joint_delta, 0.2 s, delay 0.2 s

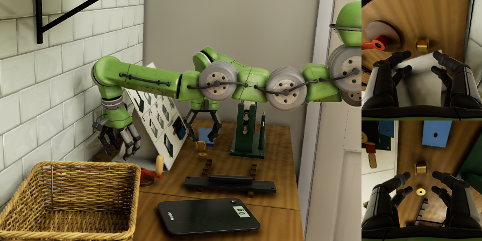R joints -33 49 26 35 126 140 -67, 588 127 960, 0 0 -100, -70 -72 0, 44, tips 18 -30 147, 18 30 147, -18 30 147, -18 -30 147. L joints 29 67 13 16 149 127 -65, 648 440 965, 3 -25 -97, 99 12 0, 44, tips 18 30 147, 18 -29 146, -18 -30 146, -18 30 146. Torso joints 684. Base. Camera -362 1396 1442, 61 -74 -26, -76 -64 5

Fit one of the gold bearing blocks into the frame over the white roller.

R500495463517534453529501t500500500i500501500m500500500r500500500 L496491465520521467526501i500500500m500500500r500500500 B500500500
